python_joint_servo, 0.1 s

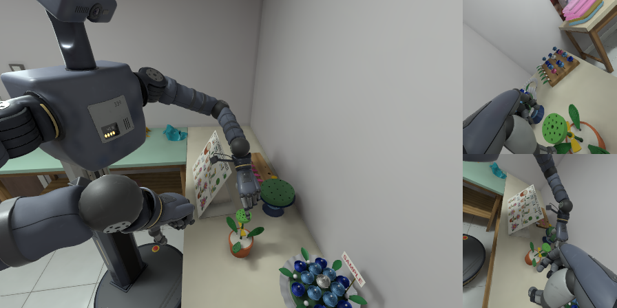R joints 87 62 -85 112 115 -65 -45, 440 -179 404, 0 1 -100, 0 100 1, 17, tips 15 24 124, 16 69 125, 6 43 74, -10 40 66, -21 39 60. L joints 53 47 -72 105 61 -41 -5, 531 107 242, 17 -6 -98, -52 84 -14, 49, tips 15 -3 124, 15 -90 125, 6 -43 74, -10 -40 66, -21 -40 59. Torso joints 869. Base. Camera 664 -408 802, -30 79 -53, 92 38 5
right.servo_j([1.519, 1.090, -1.478, 1.959, 2.014, -1.138, -0.792])
right.gripper.move(0.017)
right.move_thumb(0.015, 0.024, 0.124)
right.move_index(0.016, 0.069, 0.125)
right.move_middle(0.006, 0.043, 0.074)
right.move_ring(-0.010, 0.040, 0.066)
right.move_little(-0.021, 0.039, 0.060)
left.servo_j([0.922, 0.829, -1.257, 1.828, 1.062, -0.712, -0.080])
left.gripper.move(0.049)
left.move_thumb(0.015, -0.003, 0.124)
left.move_index(0.015, -0.090, 0.125)
left.move_middle(0.006, -0.043, 0.074)
left.move_ring(-0.010, -0.040, 0.066)
left.move_little(-0.021, -0.040, 0.059)
torso.move(0.869)
base.move(0.000, 0.000, 0.000)

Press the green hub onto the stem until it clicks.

right.move_index(0.015, 0.069, 0.125)
right.move_middle(0.006, 0.044, 0.074)
left.servo_j([0.925, 0.847, -1.247, 1.781, 1.276, -0.662, -0.208])
left.move_index(0.015, -0.091, 0.125)
left.move_middle(0.006, -0.043, 0.075)
left.move_little(-0.021, -0.039, 0.060)
